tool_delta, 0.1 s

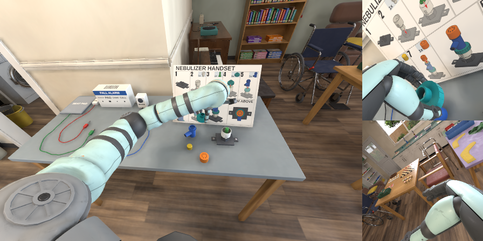R 497 124 3, 23 23 95, 92 28 -29, 81, tips 13 -10 103, 18 89 104, 3 90 105. L 70 414 470, -1 100 0, 33 0 -94, 43, tips 13 -9 104, 18 -64 105, 3 -65 105. Base. Head 30 36. Camera 534, -4 68 73, 100 6 0

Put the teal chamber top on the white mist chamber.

R500500500500500500500 L540535499499501499485t501480497i499513497m500508498 B500500500
